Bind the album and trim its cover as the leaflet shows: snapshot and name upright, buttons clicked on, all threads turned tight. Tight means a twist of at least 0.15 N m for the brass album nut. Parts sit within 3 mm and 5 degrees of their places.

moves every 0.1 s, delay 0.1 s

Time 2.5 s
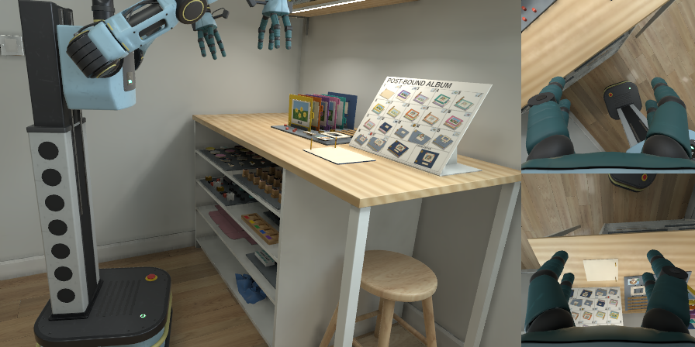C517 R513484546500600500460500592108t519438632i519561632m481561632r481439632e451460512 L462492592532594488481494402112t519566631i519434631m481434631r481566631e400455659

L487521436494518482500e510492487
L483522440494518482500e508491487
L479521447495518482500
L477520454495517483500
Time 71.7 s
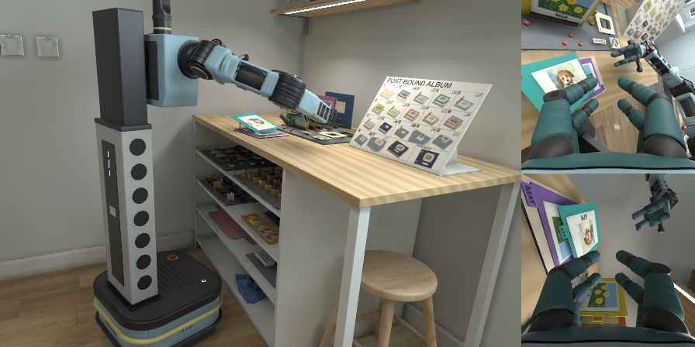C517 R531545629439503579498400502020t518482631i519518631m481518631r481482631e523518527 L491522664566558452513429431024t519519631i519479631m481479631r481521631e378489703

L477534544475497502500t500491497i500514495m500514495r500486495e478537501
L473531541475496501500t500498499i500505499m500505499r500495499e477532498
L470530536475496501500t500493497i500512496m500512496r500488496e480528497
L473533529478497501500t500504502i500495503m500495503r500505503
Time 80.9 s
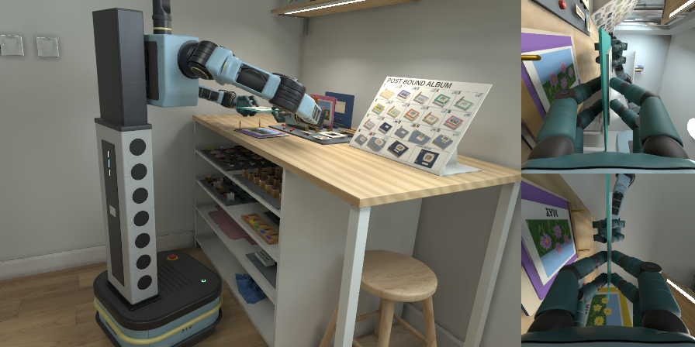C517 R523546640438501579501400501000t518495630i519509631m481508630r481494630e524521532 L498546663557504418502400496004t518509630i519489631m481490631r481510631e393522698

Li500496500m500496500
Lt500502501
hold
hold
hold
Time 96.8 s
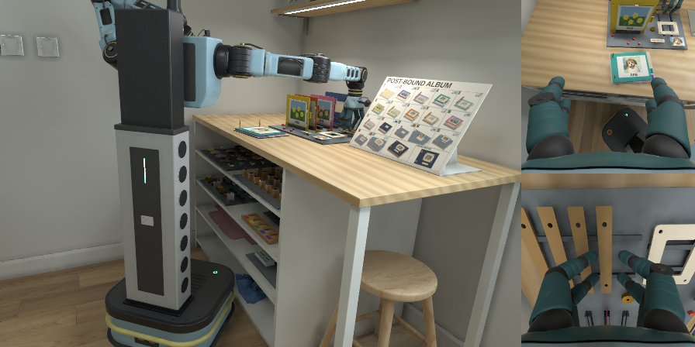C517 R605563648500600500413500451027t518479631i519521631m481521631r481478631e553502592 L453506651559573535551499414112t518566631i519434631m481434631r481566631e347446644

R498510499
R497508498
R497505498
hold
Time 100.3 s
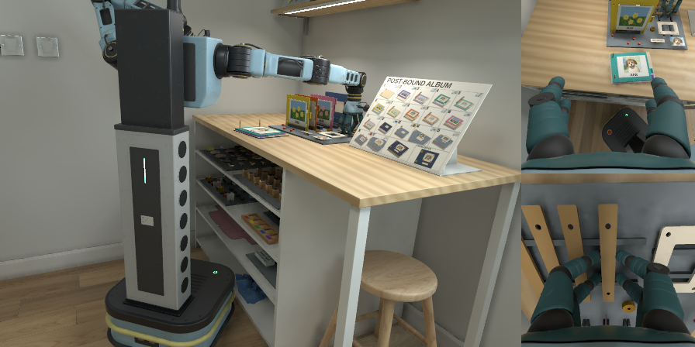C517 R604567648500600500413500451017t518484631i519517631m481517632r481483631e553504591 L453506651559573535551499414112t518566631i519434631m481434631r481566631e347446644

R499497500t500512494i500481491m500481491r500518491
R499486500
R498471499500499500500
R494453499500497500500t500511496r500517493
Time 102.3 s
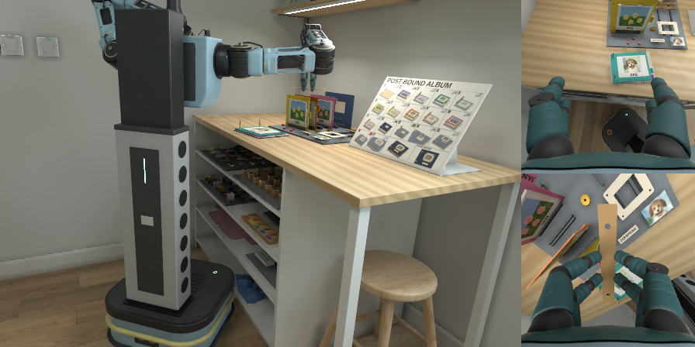C517 R551522655502600500485501401014t518485630i519515630m481515630r481485630e555492582 L453506651559573535551499414112t518566631i519434631m481434631r481566631e348446644

R439514506499474501500
R440528506500476502500
R444541505500478502500e498505511
R451552504500482502500
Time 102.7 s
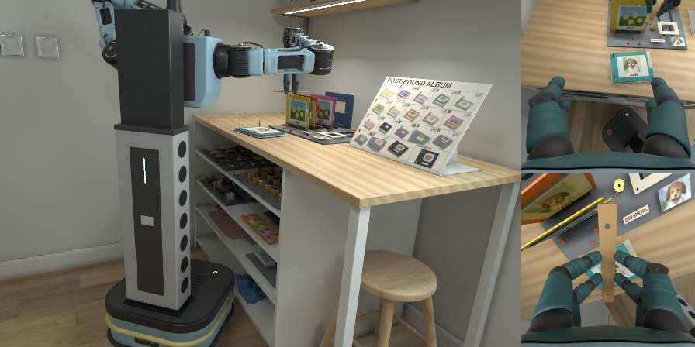C517 R532530657501600500512500401014t518485630i519515630m481515630r481485630e554494586 L453506651559573535551499414112t518566631i519434631m481434631r481566631e348446644

R460557502500486501500
R469552501500490501500
R477542501500493501500
R485527500
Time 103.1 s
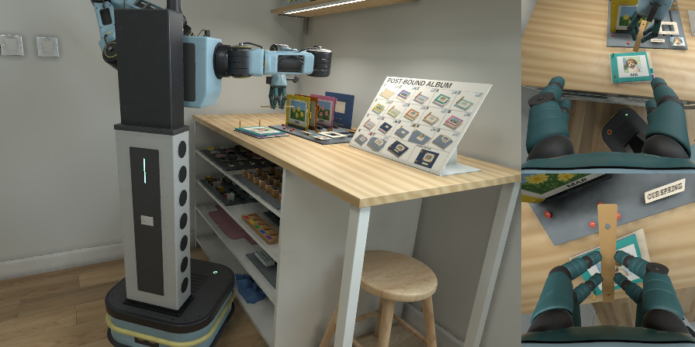C517 R522546658501600500524499403014t518485630i519515630m481515630r481485630e554497589 L453506651559573535551499414112t518566631i519434631m481434631r481566631e348446644

hold
hold
R498502499501499500500
hold
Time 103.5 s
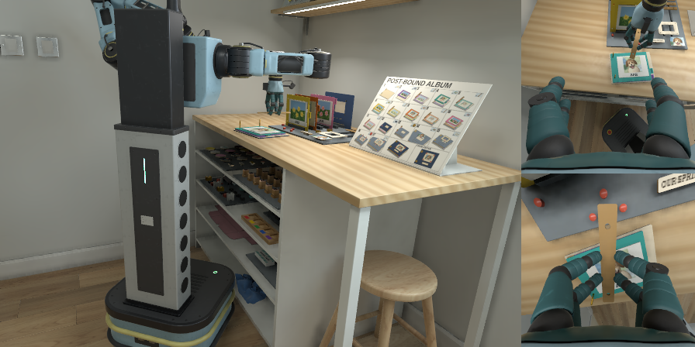C517 R520550658500600500526500403014t518485630i519515630m481515630r481485630e554498590 L453506651559573535551499414112t518566631i519434631m481434631r481566631e348446644

hold
B501501500
B506506501
B512513502
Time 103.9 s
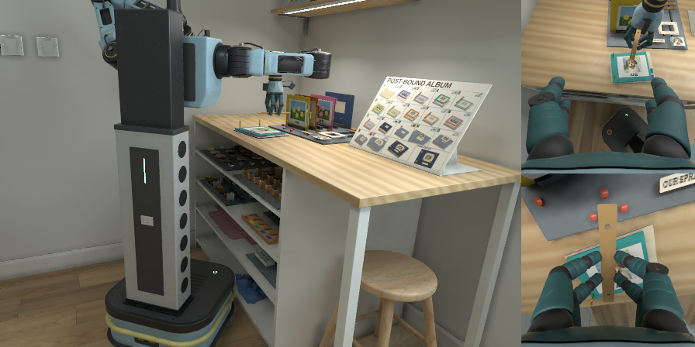C517 R520550658500600501527500404014t518485630i519515630m481515630r481485630e554498590 L453506651559573535551500414112t518566631i519434631m481434631r481566631e347446644

B515517503
B511512502
hold
hold
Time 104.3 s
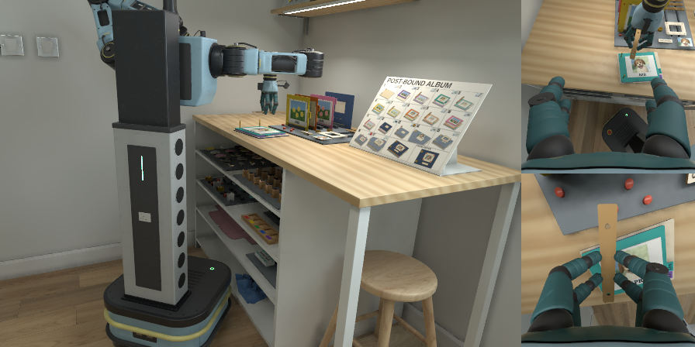C517 R514550667501600500527499404014t518485630i519515630m481515630r481485630e549498597 L447506660559573535552498415112t518566631i519434631m481434631r481566631e343446650

hold
hold
hold
hold
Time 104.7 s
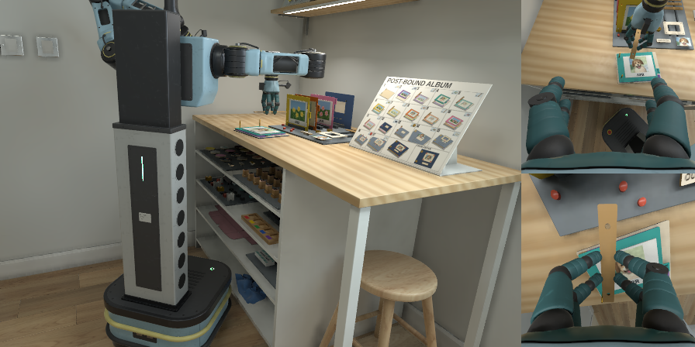C517 R516550665500600500527500404014t518485630i519515630m481515630r481485630e550498597 L449506658559573535552500415112t518566631i519434631m481434631r481566631e343446650

hold
hold
hold
hold
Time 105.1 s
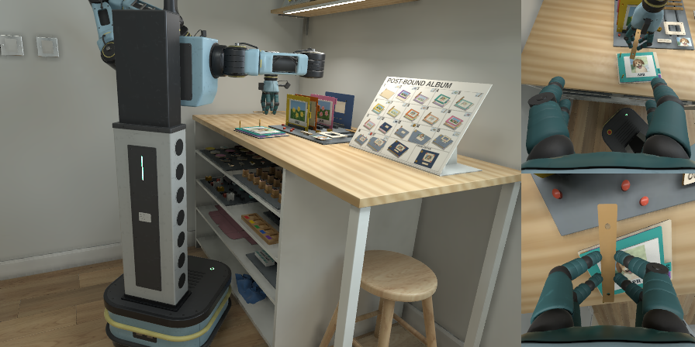C517 R515550665500600500527500404014t518485630i519515630m481515630r481485630e550498597 L448506658559573535552500415112t518566631i519434631m481434631r481566631e343446650

R499499500
hold
hold
R490500500500496500500
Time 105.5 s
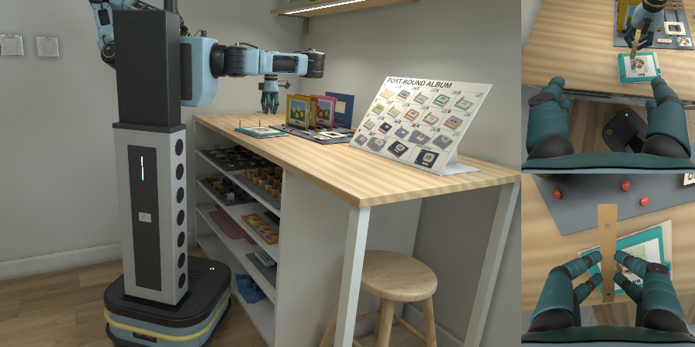C517 R515550665500600500527500404014t518485630i519515630m481515630r481485630e550498597 L448506658559573535552499415112t518566631i519434631m481434631r481566631e343446650

R480500500500492500500
R466501502500486500500
R457501502500481500500
R451504503500479500500
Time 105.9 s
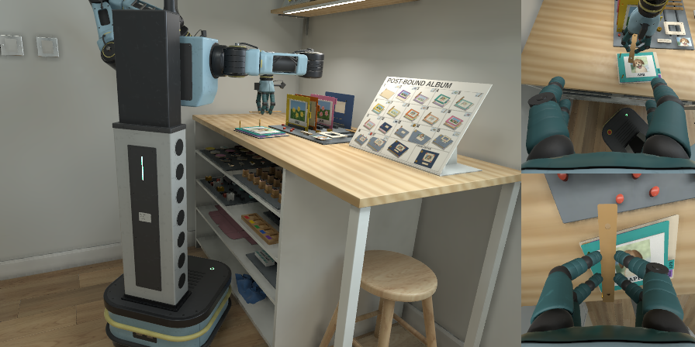C517 R509550666500600500537500407014t518485630i519515630m481515630r481485630e549498600 L448506658559573535552499415112t518566631i519434631m481434631r481566631e343446650

R452507502500479500500
R464514501500484501500
R478518500
R490516500
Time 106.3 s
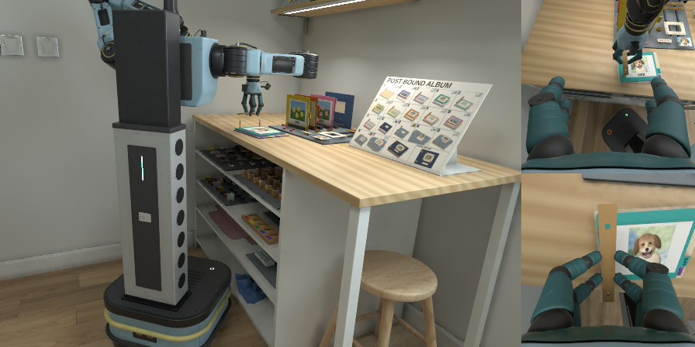C517 R495553667500600500555500417014t518485630i519515630m481515630r481485630e546499609 L448506658559573535552499415112t518566631i519434631m481434631r481566631e343446650

hold
hold
hold
hold
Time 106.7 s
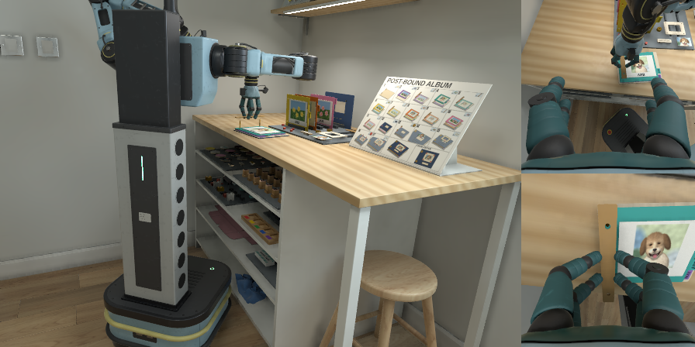C517 R494556667499600500557500418014t518485630i519515630m481515630r481485630e545501610 L448506658559573535552499415112t518566631i519434631m481434631r481566631e343446650

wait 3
R500499499
hold
hold
R500503499500499500500
R500507499
R500510499t500510497i500482492
R500510499
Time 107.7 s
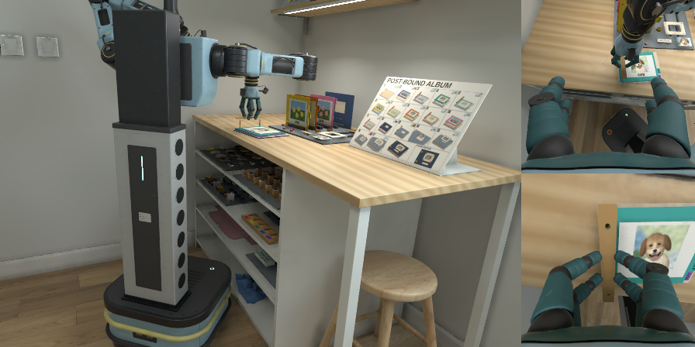C517 R494558667499600500557500418014t518485630i519515630m481515630r481485630e545502610 L448506658559573535552499415112t518566631i519434631m481434631r481566631e343446650

R499511499
R499513499
R499515500
R500515499
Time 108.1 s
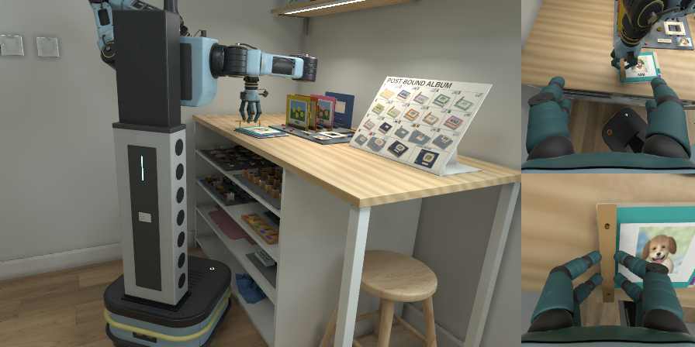C517 R494561667499600500557500418015t518484631i519515630m481515630r481485630e545503610 L448506658559573535552499415112t518566631i519434631m481434631r481566631e343446650

R500511499
R500506499500500500500
hold
hold
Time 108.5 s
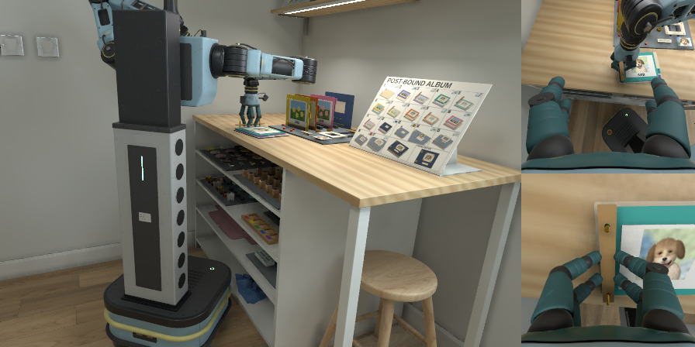C517 R494565667499600500557500418015t518484631i519515630m481515630r481485630e545504610 L448506658559573535552499415112t518566631i519434631m481434631r481566631e343446650

hold
Rt500508497i500486494m500487495r500513495
Rt500503499i500495498m500496498r500504498
Rt500499500i500501500m500501500r500499500
Rt500497500i500503500m500503500r500497500
Rt500495500i500505500m500505500r500495500
Rt500493500i500507500m500507500r500493500
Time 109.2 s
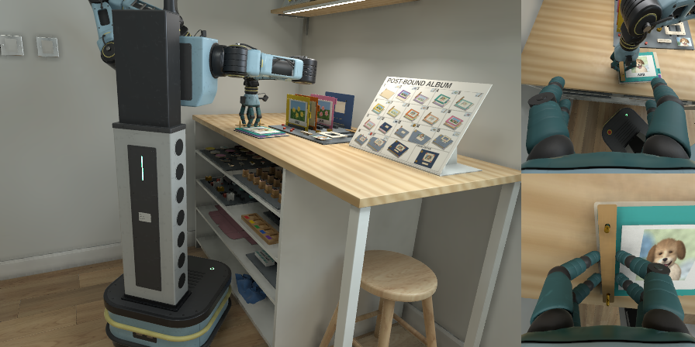C517 R494565667499600500557500418020t518482631i519518631m481518631r481482631e545504610 L448506658559573535552499415112t518566631i519434631m481434631r481566631e343446650

Rt500495500r500495500
hold
R499497499
R499486499
